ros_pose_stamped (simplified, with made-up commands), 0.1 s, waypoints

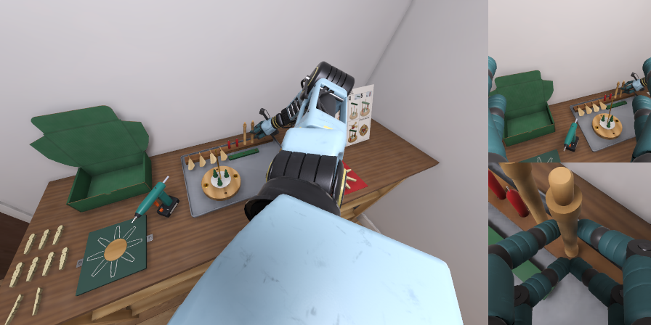R 352 -706 99, 72 -2 -70, -3 -100 0, 9, tips 19 -13 131, 19 12 131, -19 6 130, -19 -6 130. L 349 134 685, 47 -88 -7, -88 -47 -1, 112, tips 19 66 131, 19 -66 131, -19 -66 131, -19 66 131. Base. Head -63 49. Camera 88 -71 654, 30 -58 -76, -89 -46 0
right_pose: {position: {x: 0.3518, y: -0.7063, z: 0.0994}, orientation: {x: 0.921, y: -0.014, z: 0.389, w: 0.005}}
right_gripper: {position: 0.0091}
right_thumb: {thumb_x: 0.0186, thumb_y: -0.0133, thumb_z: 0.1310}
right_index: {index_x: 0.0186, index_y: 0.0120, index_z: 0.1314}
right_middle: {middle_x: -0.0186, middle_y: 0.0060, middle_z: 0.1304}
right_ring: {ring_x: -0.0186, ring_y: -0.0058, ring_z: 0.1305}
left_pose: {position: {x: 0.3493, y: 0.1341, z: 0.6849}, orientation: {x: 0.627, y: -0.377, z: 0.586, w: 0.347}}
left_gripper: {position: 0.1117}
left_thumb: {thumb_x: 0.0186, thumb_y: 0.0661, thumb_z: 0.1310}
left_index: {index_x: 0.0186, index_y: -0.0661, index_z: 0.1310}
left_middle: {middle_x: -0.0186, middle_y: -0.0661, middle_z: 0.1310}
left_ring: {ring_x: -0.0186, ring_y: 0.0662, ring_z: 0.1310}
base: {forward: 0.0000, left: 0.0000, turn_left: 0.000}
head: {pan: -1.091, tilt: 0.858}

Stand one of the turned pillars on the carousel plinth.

right_pose: {position: {x: 0.3518, y: -0.7063, z: 0.1094}, orientation: {x: 0.921, y: -0.010, z: 0.389, w: 0.004}}
right_gripper: {position: 0.0000}
right_thumb: {thumb_x: 0.0186, thumb_y: -0.0057, thumb_z: 0.1283}
right_index: {index_x: 0.0186, index_y: 0.0014, index_z: 0.1265}
right_middle: {middle_x: -0.0186, middle_y: -0.0027, middle_z: 0.1266}
right_ring: {ring_x: -0.0186, ring_y: 0.0029, ring_z: 0.1267}
left_pose: {position: {x: 0.3493, y: 0.1346, z: 0.6849}, orientation: {x: 0.627, y: -0.377, z: 0.587, w: 0.347}}
base: {forward: 0.0005, left: 0.0001, turn_left: 0.001}
head: {pan: -1.088, tilt: 0.856}
